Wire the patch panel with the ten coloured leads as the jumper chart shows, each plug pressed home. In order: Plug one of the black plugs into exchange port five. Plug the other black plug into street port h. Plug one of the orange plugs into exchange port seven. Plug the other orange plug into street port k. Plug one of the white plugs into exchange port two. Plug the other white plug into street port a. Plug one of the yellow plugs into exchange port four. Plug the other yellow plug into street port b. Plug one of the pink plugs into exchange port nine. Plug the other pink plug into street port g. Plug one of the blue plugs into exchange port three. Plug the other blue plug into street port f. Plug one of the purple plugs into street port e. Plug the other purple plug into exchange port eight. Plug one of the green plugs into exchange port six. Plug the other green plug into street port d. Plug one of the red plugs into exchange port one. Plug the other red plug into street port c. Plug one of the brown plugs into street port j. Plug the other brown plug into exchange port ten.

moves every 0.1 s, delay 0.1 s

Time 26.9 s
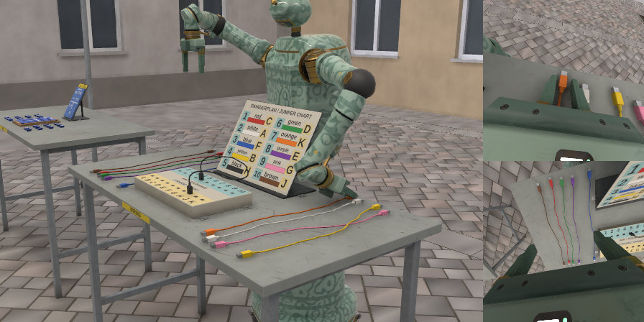C514 R450543793500600500561500421110e471496861 L587632665569554548558500418027e585540640

hold
hold
hold
L501496500500500501500
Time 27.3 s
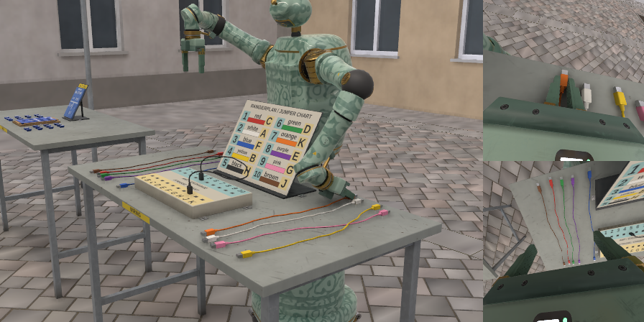C514 R450543793500600500561500421110e471496861 L587633666569554548558500418014e585540640

L506475504498500503500e532485506
Re500499499 L510453508496500506500e556469516
L508444508493500511500
L500444503490500514500
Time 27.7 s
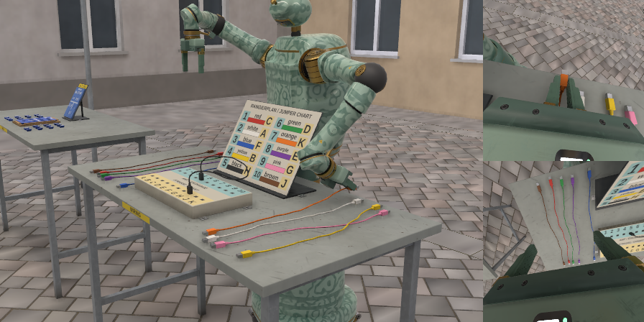C514 R450543792500600500561500421110e471495861 L590619667564562545557500418014e606528648

L479454493489500516500
L460465483488500516500e519492514
L449477478489500515500e501504500
L443484475490500515500e487508490
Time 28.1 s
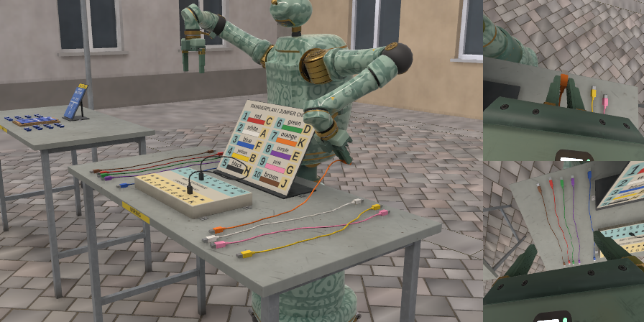C514 R450543793500600500561500421110e471496861 L578601663546583531557499418014e616523654

L441487476490500515500e483510487
L439488479489500515500e478511485
L437489487489500516500e475511485
L435490497489500517500e472511485
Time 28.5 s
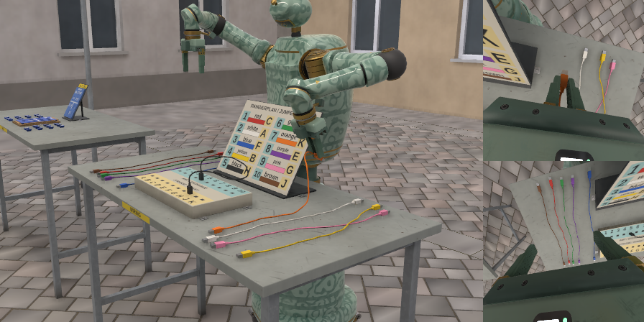C514 R450542793500600500561500421110e471495861 L552595653527595517558499418014e607527648

L436492509489500516500
L437494518490500516500
L438495522490500516500
L438494523490500516500
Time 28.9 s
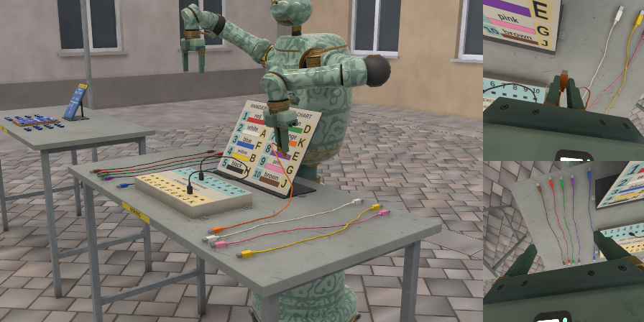C514 R450543793500600500561500421110e471495861 L521591658502600499558498419014e591531641

L439495524490500516500
L438495525490500516500
L439497524490500516500
L441502522489500517500
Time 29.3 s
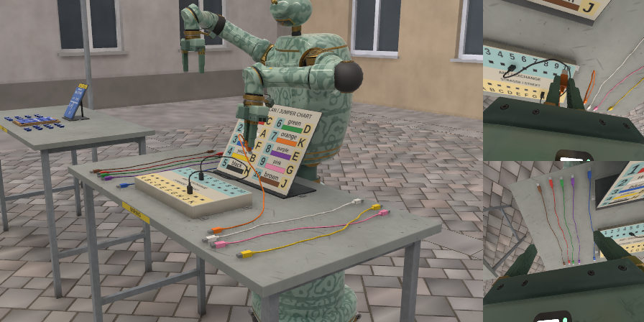C514 R450542793500600500561500421110e471495861 L498589667482597486559499419014e568535638

L449519517488500519500
L460537510488500519500
L475549503492501513500
L488552499496501507500
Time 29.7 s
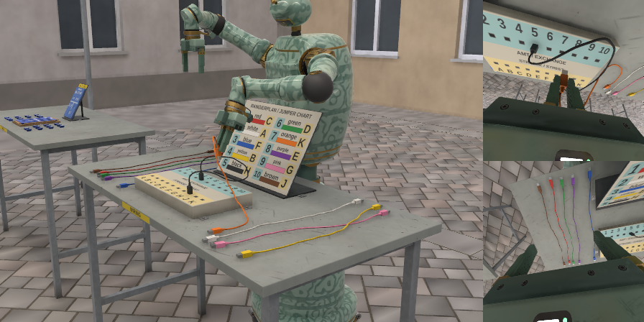C514 R450543793500600500561500421110e471495861 L477603672458585469560500420014e553546641

L496534498
L500514500
hold
hold
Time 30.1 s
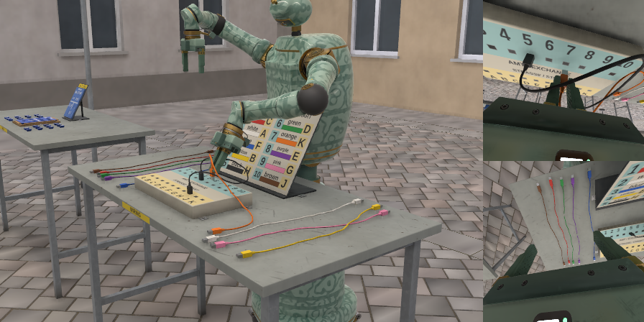C514 R450542793500600500561500421110e471495861 L475612671456584468559500419014e553550642

hold
L500500500
hold
hold
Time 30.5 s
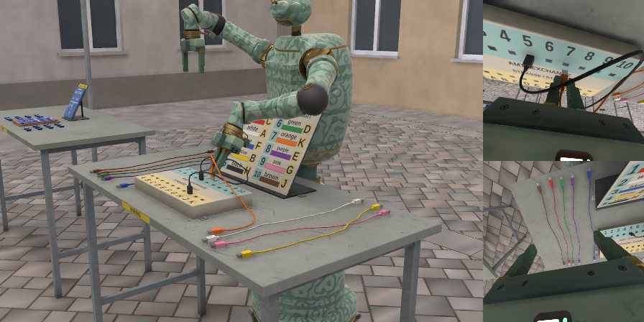C514 R450543793500600500561500421110e471495861 L475612671456584468559500419014e553550643

hold
hold
hold
L501505501500501501500
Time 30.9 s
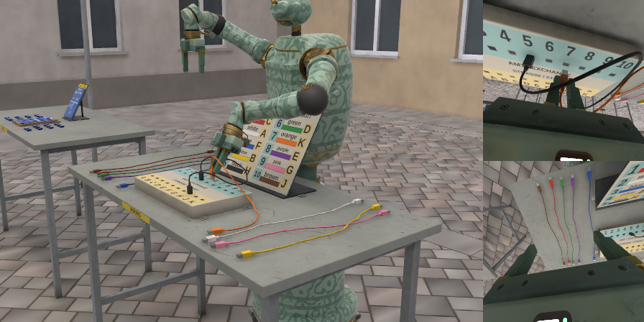C514 R450543793500600500561500421110e471495861 L475612671456584468559500419014e553550643

L502509502501501501500
L503508502
L501505501
L500507500
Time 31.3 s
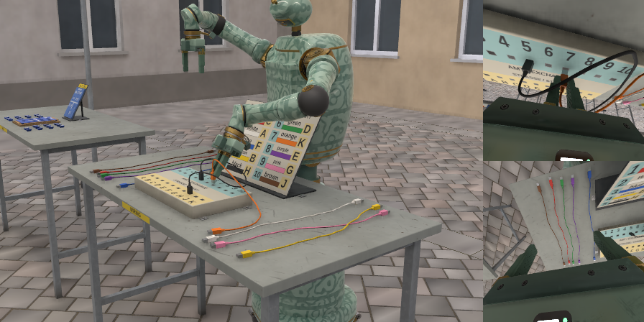C514 R450543793500600500561500421110e471495861 L476616672455584469558501419014e554552643

L501509500
L501508500
hold
hold
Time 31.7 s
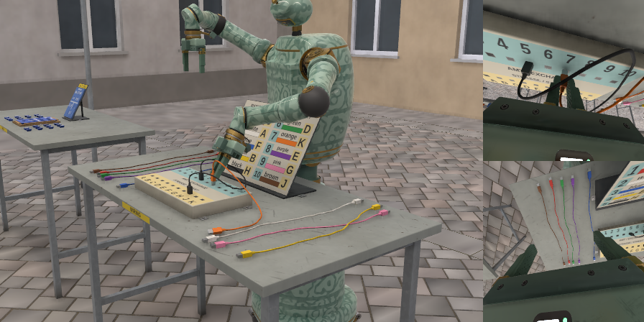C514 R450542793500600500561500421110e471495861 L476616672454583468559502419014e554552643

hold
hold
hold
L501502500
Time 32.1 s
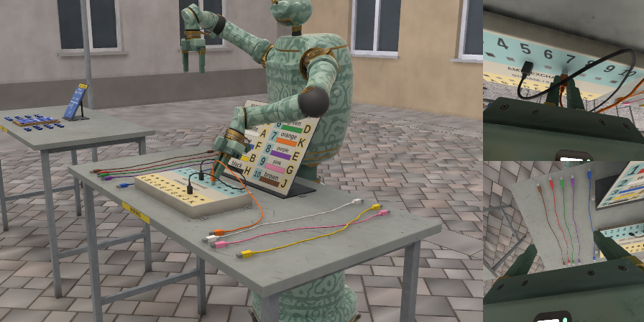C514 R450542793500600500561500421110e471495861 L476616672454583468559502419014e554552643

L501496499
L500495499500500499500
L500496499
L500500500
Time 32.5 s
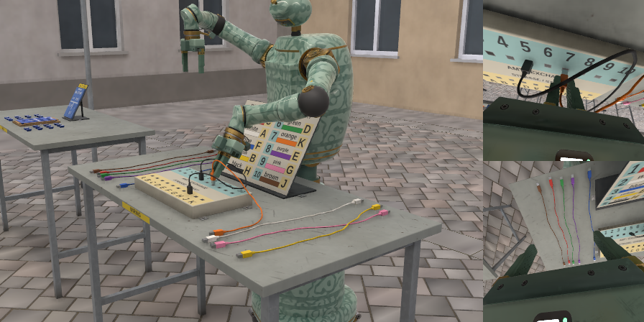C514 R450543793500600500561500421110e471495861 L476615671455584469559501419014e554552643

L500503499
L500507500
L501509500
L501506501
